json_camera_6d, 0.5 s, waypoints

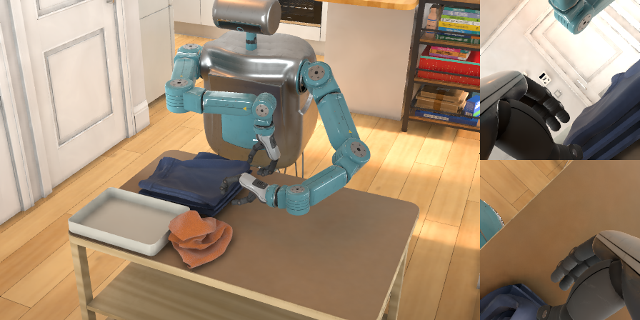R 53 17 1997, -53 59 60, 73 68 -2, 32, tips 15 23 124, 21 70 125, 4 70 125. L -27 106 1834, -68 43 59, 60 79 11, 30, tips 15 -24 124, 21 -69 125, 4 -69 126. Base. Camera 1829, 0 -88 -47
{"right": {"position": [0.053, 0.017, 1.997], "rotation": [0.426, -0.430, 0.796, 0.730, 0.683, -0.022], "gripper": 0.032, "thumb": [0.015, 0.023, 0.124], "index": [0.021, 0.070, 0.125], "middle": [0.004, 0.070, 0.125]}, "left": {"position": [-0.027, 0.106, 1.834], "rotation": [0.421, -0.431, 0.798, 0.598, 0.794, 0.113], "gripper": 0.030, "thumb": [0.015, -0.024, 0.124], "index": [0.021, -0.069, 0.125], "middle": [0.004, -0.069, 0.126]}, "base": [0.000, 0.000, 0.000]}

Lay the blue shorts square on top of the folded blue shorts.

{"right": {"position": [0.058, 0.014, 1.992], "rotation": [0.426, -0.428, 0.797, 0.748, 0.662, -0.044], "gripper": 0.032, "thumb": [0.015, 0.023, 0.124], "index": [0.021, 0.071, 0.125], "middle": [0.004, 0.071, 0.125]}, "left": {"position": [-0.021, 0.103, 1.829], "rotation": [0.421, -0.428, 0.800, 0.605, 0.789, 0.104], "gripper": 0.030, "thumb": [0.015, -0.024, 0.124], "index": [0.021, -0.069, 0.125], "middle": [0.004, -0.069, 0.126]}, "base": [0.000, 0.000, 0.000]}
